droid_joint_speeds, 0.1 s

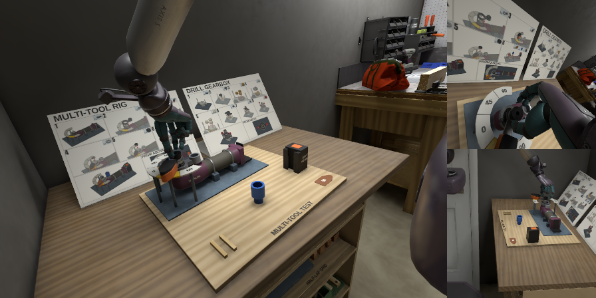R joints -20 57 9 77 117 -47 -70, 652 168 152, 0 -1 -100, 75 -66 1, 39, tips 15 20 124, 24 74 125, 6 74 125, -10 41 64, -21 39 59. Torso joints 856. Base. Camera 106 313 373, 81 -44 -40, -52 -85 -12

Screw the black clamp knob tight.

[0.53, -0.10, 0.13, 0.27, -0.62, 1.37, -1.27, 0.66, 0.000, 0.049, 0.000, -0.010, -0.051, 0.000, 0.000, -0.041, 0.000, 0.000, -0.003, 0.013, 0.000, 0.000, 0.000, -0.005, 0.000, 0.000, 0.00]
